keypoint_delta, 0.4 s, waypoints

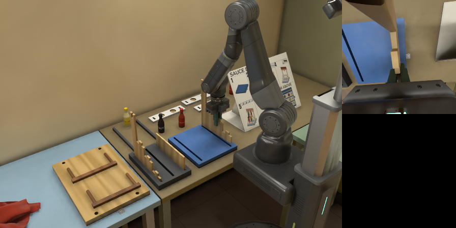R 201 920 1396, 3 100 -4, 83 0 56, 8. Base. Camera 1844, -1 53 85, 100 3 0

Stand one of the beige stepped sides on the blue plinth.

R500505499507500504493500495 B500500500
